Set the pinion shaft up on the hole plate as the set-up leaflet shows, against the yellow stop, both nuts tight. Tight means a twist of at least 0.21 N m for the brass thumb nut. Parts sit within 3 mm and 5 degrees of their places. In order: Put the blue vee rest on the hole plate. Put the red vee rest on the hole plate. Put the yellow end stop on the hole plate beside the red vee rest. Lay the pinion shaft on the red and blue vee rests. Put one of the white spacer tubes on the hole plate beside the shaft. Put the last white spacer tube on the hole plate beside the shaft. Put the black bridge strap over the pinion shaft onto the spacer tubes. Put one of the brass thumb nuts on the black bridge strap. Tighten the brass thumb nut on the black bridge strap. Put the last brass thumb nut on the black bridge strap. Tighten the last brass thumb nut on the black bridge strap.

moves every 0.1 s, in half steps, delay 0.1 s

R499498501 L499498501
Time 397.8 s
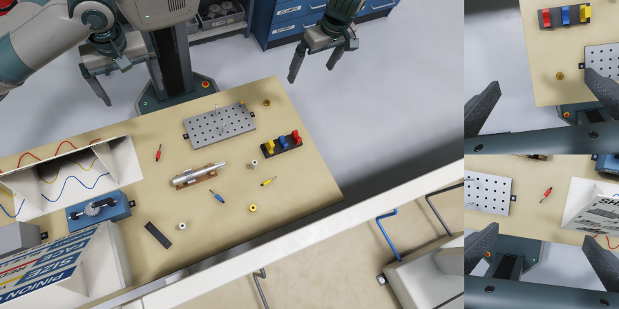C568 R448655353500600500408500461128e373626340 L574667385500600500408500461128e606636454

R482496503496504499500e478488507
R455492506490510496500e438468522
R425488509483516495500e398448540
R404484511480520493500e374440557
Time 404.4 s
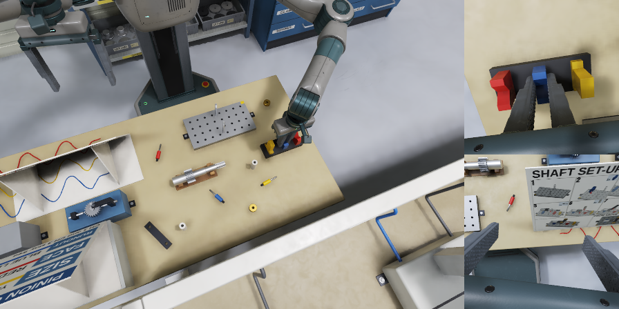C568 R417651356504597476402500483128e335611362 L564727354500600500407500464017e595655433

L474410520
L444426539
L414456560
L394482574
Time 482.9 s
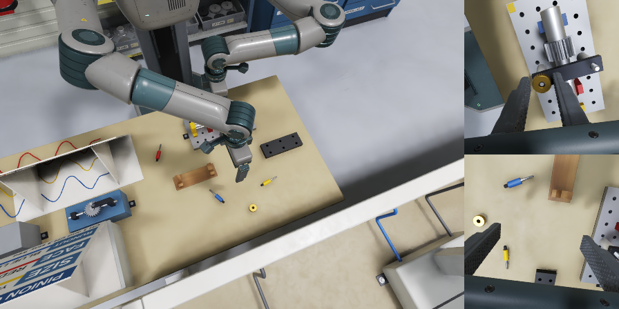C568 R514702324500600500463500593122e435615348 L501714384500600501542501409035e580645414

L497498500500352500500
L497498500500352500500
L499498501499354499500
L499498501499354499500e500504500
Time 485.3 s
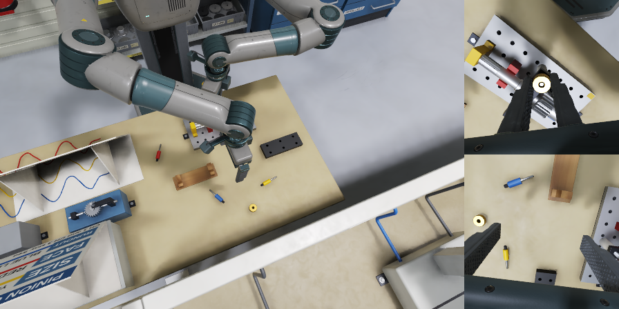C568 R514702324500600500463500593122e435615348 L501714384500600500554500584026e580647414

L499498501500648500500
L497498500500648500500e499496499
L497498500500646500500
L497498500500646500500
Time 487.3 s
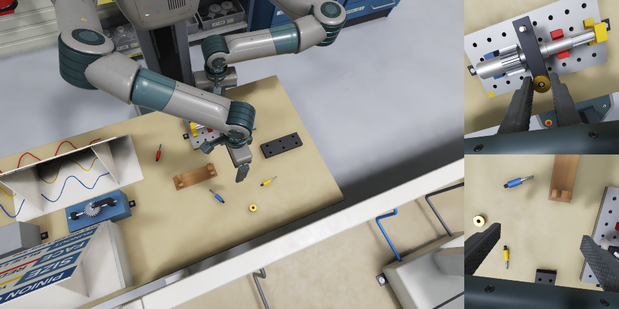C568 R514702324500600500463500593122e435614348 L501714384500600500400500500026e580644414

L497498503500648500500
L497498503500648500500
L499498501500622500500
L499498501500578500500
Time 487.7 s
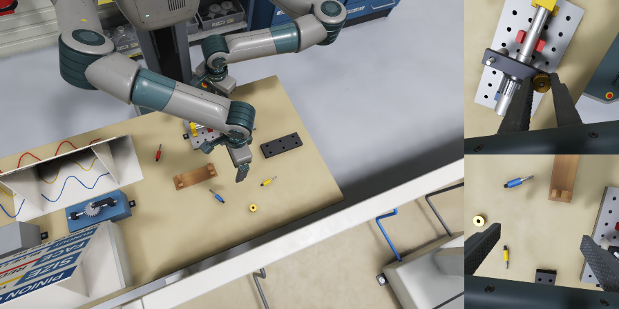C568 R514702324500600500463500593122e435615348 L501714384500600500433500574026e580643414

hold
hold
hold
hold
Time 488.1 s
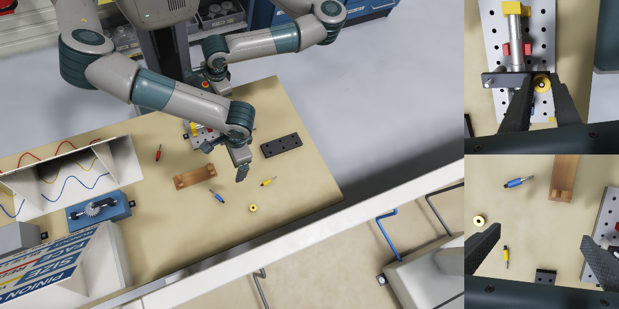C568 R514702324500600500463500593122e435615348 L501714384500600500452500588026e580643414

L499498501500500500515
L499498501500500500509
hold
hold
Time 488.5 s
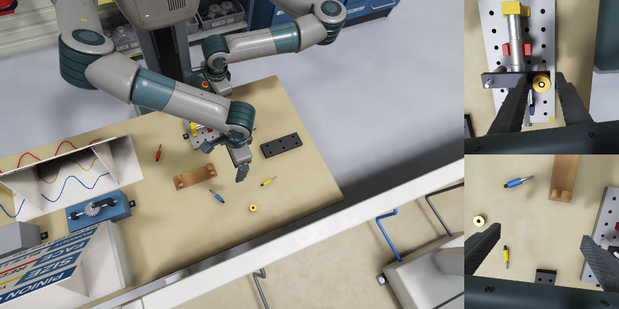C568 R514702324500600500463500593122e435615348 L501714384500600500453500588035e580643414

L499498501500492500500
L499498501500454500500
L497498503500410500500e499498499
L497500503500376500500
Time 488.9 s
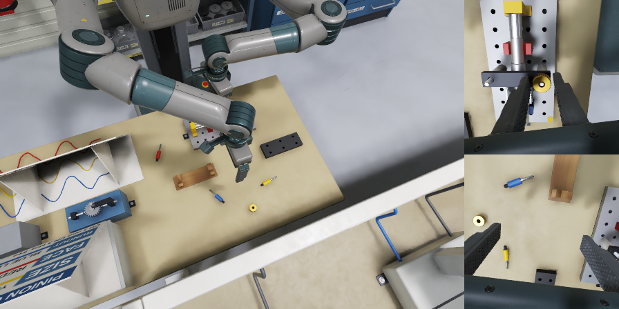C568 R514702324500600500463500593122e435615348 L501714384500600500441500581035e580643414

L499498501500362500500
L499498501500356500500
L499498501500354500500
L499500501500352500500e499502499
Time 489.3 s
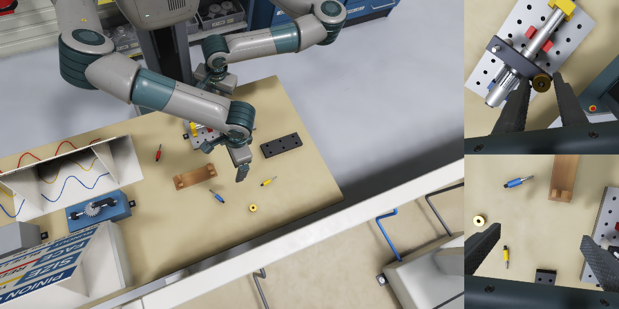C568 R514702324500600500463500593122e435615348 L501714384500600500402500518035e580644414

L497500500500352500500
L497498500500352500500
L497498503500354500500
L497498503500354500500
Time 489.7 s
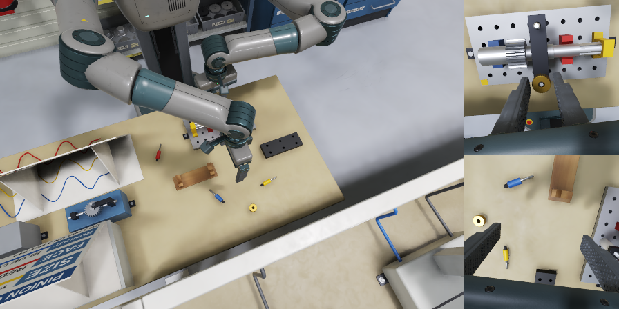C568 R514702324500600500463500593122e435615348 L501714384500600500421500439035e580644414

L499498501500354500500
L499498501500352500500e501504501
L499498501500352500500
L499498501500352500500
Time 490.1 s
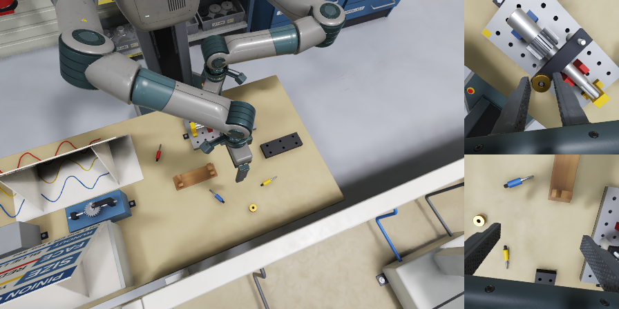C568 R514702324500600500463500593122e435615348 L501714384500600501491501400035e580645414

L499498501500354500500
L499498501500354500500
L499498501500354500500e503502503
L497500503500354500500
